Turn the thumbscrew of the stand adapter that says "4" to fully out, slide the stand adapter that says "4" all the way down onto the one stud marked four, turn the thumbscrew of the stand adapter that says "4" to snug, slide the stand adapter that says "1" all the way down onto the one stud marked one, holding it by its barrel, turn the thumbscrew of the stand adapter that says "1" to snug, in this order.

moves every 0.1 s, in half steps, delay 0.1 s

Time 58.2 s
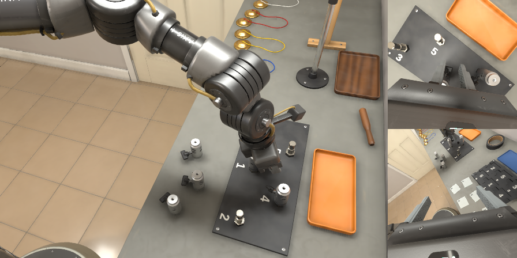C550 R437601244538564567576519438110e360565162 L531654350534593513509511401032e462562370

L506512517500500500477
L503502514492500500500
L500498508482500499500
L499498501470500497500
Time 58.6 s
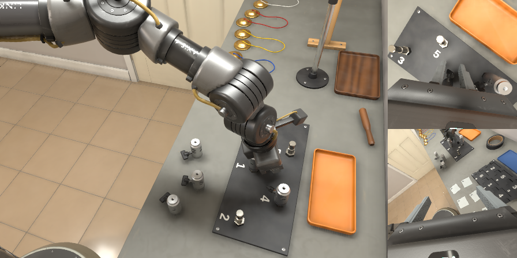C550 R437601244538564567576519438110e360565162 L533657353533593515509513401024e462564369

L499500499462500497500
L500500497459500497500
L500500497459500497500
L500498497457500496500
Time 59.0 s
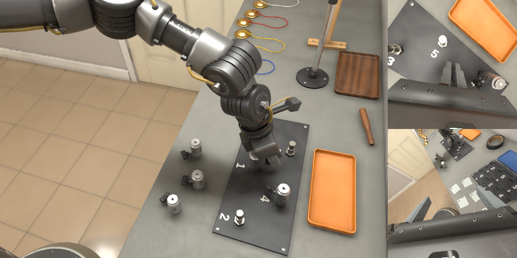C550 R437601244538564567576519438110e360565162 L533657353535593493509489401008e458565382

L500498497457500496497
L500498497459500497500
L500498497459500497500
L500496500459500497503
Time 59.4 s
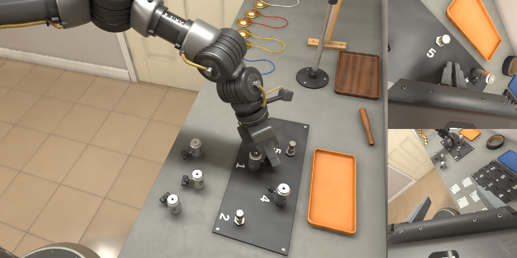C550 R437601244538564567576519438110e360565162 L533657352538586466509460409006e453569393

L503492503467500497500
L510486510
L510478510504500498525
L506472505523500502500e511460491
